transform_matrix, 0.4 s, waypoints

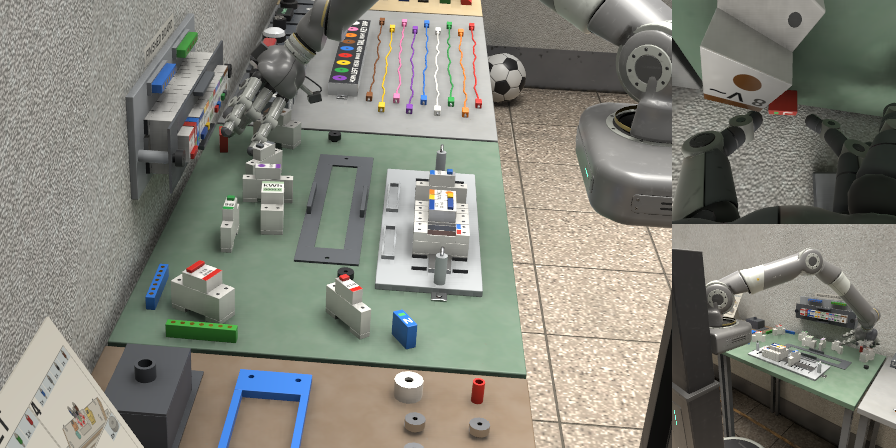R 766 -396 61, 65 15 -74, -22 98 0, 58, tips 0 -42 175, 30 125 157, 0 40 178, -30 122 160. Camera 417 1530 837, 7 -89 -45, -100 -9 4
matrix: -0.726 -0.219 0.652 0.766 -0.164 0.976 0.145 -0.396 -0.668 -0.001 -0.744 0.061; gripper: 0.058; thumb: 0.000 -0.042 0.175; index: 0.030 0.125 0.157; middle: 0.000 0.040 0.178; ring: -0.030 0.122 0.160

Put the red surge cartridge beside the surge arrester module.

matrix: -0.726 -0.218 0.652 0.778 -0.165 0.976 0.144 -0.393 -0.668 -0.003 -0.744 0.042; gripper: 0.049; thumb: 0.000 -0.038 0.175; index: 0.030 0.126 0.156; middle: 0.000 0.035 0.178; ring: -0.030 0.126 0.156
